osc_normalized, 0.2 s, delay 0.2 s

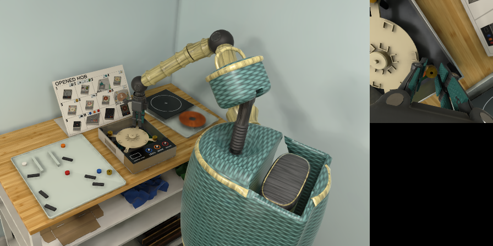R 748 -439 69, -1 0 -100, 28 -96 0, 30. Base. Camera -215 926 1233, 37 -74 -57, -86 -50 10

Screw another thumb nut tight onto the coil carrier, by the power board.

[0.004, 0.001, 0.001, 0.014, -0.004, 0.635, 0.47, 0.000, 0.000, 0.000]
